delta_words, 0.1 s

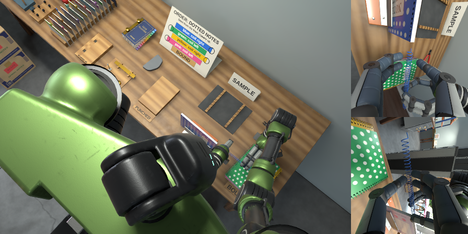R 274 1168 225, -61 40 -69, -29 -92 -27, 9, tips 0 -14 145, 12 12 147, -12 12 147. L 194 1170 286, 35 85 39, 53 -52 66, 28, tips 0 23 146, 12 -22 147, -12 -22 146. Base. Camera 1336, -1 94 35, 100 1 0

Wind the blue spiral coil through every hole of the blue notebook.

R left 2 up 1 near 2 tipaway 13 ccw 1 tipright 11 close 9t500503499i500497499m500497499 L up 2 away 1 tipnear 14 cw 1 tipleft 12 open 1t500500500i500500500m500500500 B500500500
